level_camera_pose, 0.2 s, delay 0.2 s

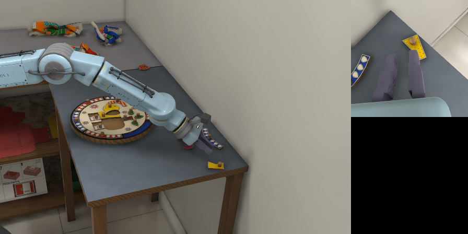R 148 770 1056, 78 59 -19, -24 0 -97, 18. Base. Camera 831, 3 53 85, 100 -6 0
R537693514578559481476500403018 B500500500

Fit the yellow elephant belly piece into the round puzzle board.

R543696510583552480477500403018
